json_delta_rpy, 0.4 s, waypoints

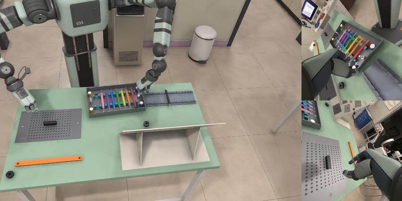R 414 -368 141, 0 0 -100, 94 34 0, 13, tips 12 21 104, 12 58 106, 5 37 62, -8 33 55. L 481 167 86, 7 23 -97, 30 92 24, 7, tips 13 -25 105, 13 -53 105, 5 -37 62, -8 -34 55. Base. Camera 1203 -308 1048, -52 38 -77, 48 87 11

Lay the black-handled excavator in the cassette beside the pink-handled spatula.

{"right": {"position": {"x": 0.0, "y": 0.0, "z": -0.1}, "thumb": {"thumb_x": -0.1, "thumb_y": 0.1, "thumb_z": 0.0}, "index": {"index_x": 0.2, "index_y": -0.1, "index_z": 0.1}, "middle": {"middle_x": -0.1, "middle_y": 0.1, "middle_z": 0.2}, "ring": {"ring_x": 0.0, "ring_y": 0.0, "ring_z": -0.7}}, "left": {"position": {"x": 47.4, "y": 122.3, "z": -16.5}, "rotation": {"roll": 0.2, "pitch": -0.1, "yaw": -1.7}, "grip": 0.08, "thumb": {"thumb_x": -0.1, "thumb_y": -0.2, "thumb_z": 0.0}, "index": {"index_x": -0.3, "index_y": -0.6, "index_z": -0.1}, "middle": {"middle_x": -0.4, "middle_y": 0.7, "middle_z": -0.5}, "ring": {"ring_x": 0.0, "ring_y": 0.0, "ring_z": 0.1}}, "base": {"forward": 0.0, "left": 0.3, "turn_left": 0.0}}
